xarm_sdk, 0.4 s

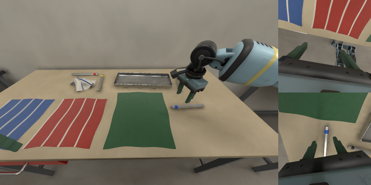R 531 -220 959, 0 0 -100, 94 34 0, 55. L 292 404 1001, 0 0 -100, 0 -100 0, 110. Base. Head 0 43. Camera 207 0 1286, 73 0 -68, 0 -100 0
right.set_servo_cartesian([531.3, -219.9, 958.7, 179.8, -0.1, 110.2])
right.set_gripper_position(424)
left.set_servo_cartesian([292.4, 403.8, 1000.7, 179.7, 0.0, 0.1])
left.set_gripper_position(850)
base.move(0.0, 0.0, 0.0)
head.move(0.0, 43.1)

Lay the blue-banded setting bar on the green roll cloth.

right.set_servo_cartesian([539.6, -268.8, 934.3, 179.8, -0.1, 97.0])
left.set_servo_cartesian([292.4, 403.8, 1000.5, 179.7, 0.0, 0.1])
head.move(0.0, 43.2)
